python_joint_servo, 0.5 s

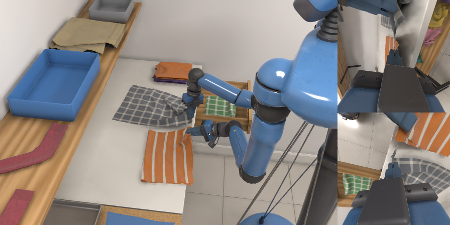R joints -14 29 76 5 -102 -137, 594 -69 834, 2 9 -100, 47 88 9, 3. L joints -46 3 84 -67 -67 -5, 533 14 812, 87 31 -38, -35 -15 -92, 3. Torso joints 646. Base. Camera -314 1234 2083, 49 -62 -62, -77 -64 2
right.servo_j([-0.244, 0.508, 1.321, 0.083, -1.788, -2.394])
right.gripper.move(0.003)
left.servo_j([-0.808, 0.061, 1.459, -1.166, -1.162, -0.092])
left.gripper.move(0.003)
torso.move(0.646)
base.move(0.000, 0.000, 0.000)

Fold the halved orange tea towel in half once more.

right.servo_j([-0.245, 0.508, 1.337, 0.056, -1.796, -2.402])
right.gripper.move(0.000)
left.servo_j([-0.805, 0.060, 1.447, -1.162, -1.193, -0.097])
left.gripper.move(0.000)
